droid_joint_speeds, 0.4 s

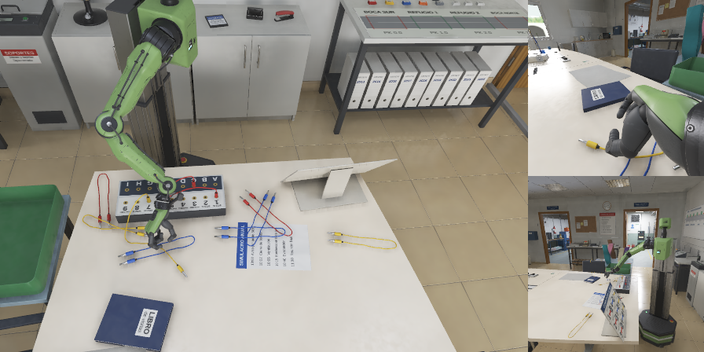R joints -31 60 82 -59 160, 283 -687 102, 49 -34 -80, -49 -87 7, 13, tips 17 27 107, 17 67 108, 7 43 74, -10 40 66. Torso joints 773. Base. Camera 711 -1267 1358, -11 63 -77, 96 27 8

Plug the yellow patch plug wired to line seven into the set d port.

[-0.01, 0.01, 0.02, -0.01, 0.01, 0.87, 0.000, 0.000, 0.000, 0.000, 0.000, 0.000, 0.000, 0.000, 0.000, 0.000, 0.000, 0.000, -0.100, 0.000, 0.000, 0.000]
